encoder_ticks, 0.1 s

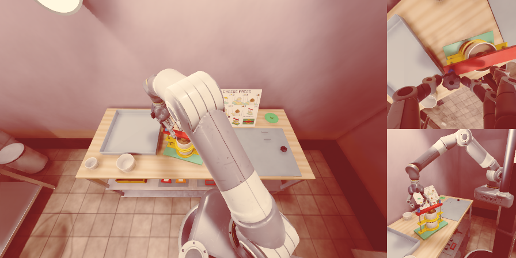R joints -60 44 -9 83 -10 63 139, 439 511 282, 0 0 -100, -30 -95 0, 43, tips 0 -34 175, 30 95 176, 0 32 178, -30 96 176. Torso joints 942. Base. Head 19 55. Camera 8 181 980, 54 19 -82, 33 -94 0
1371,2549,1946,2988,1938,2768,3627,43,0,-34,175,30,95,176,0,32,178,-30,96,176,942,0,0,2048,2269,2678

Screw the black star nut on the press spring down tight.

1420,2545,2017,2990,1886,2760,3368,45,0,-35,175,30,107,170,0,33,178,-30,108,170,942,0,0,2048,2269,2678
